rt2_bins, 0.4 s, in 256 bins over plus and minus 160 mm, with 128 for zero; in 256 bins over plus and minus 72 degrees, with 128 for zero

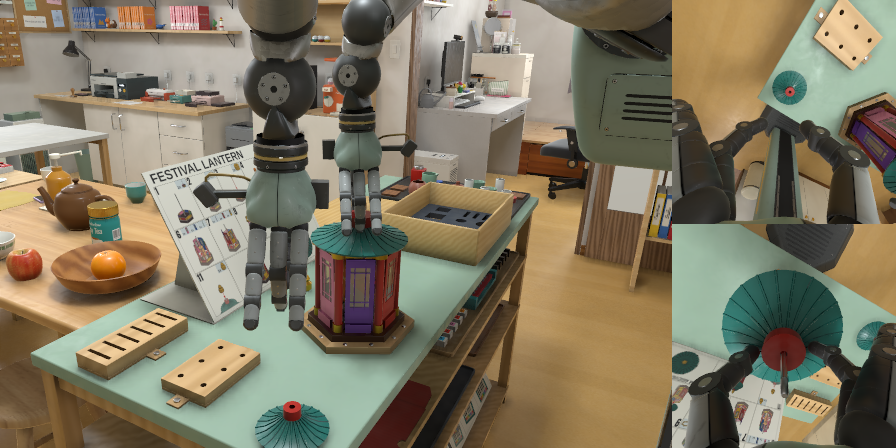R 447 -10 1014, -5 0 -100, -47 88 2, 57, tips 0 -38 145, 23 101 131, 0 36 147, -23 100 131. L 403 296 1021, 0 1 -100, 46 -89 -1, 37, tips 0 28 145, 23 -101 131, 0 -26 147, -23 -101 131. Base. Camera 78 792 1310, 43 -84 -33, -89 -46 1

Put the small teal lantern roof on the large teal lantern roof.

0 132 125 148 128 128 126 140 128 128 128 128 129 127 128 128 128 128 129 127 127 121 92 128 128 129 181 128 128 128 128 128 128 128 128 128 128 128 128 128 128 128
